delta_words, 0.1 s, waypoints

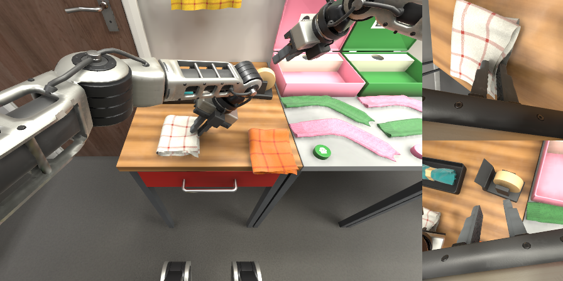R 194 256 483, -31 79 53, 90 5 44, 34. L -42 418 366, -57 82 -1, 82 57 0, 14. Base. Head 0 52. Camera 1251, 0 79 62, 100 0 0

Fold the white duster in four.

R away 1 cw 1 L right 15 up 15 tipaway 0 B500500500 E500502
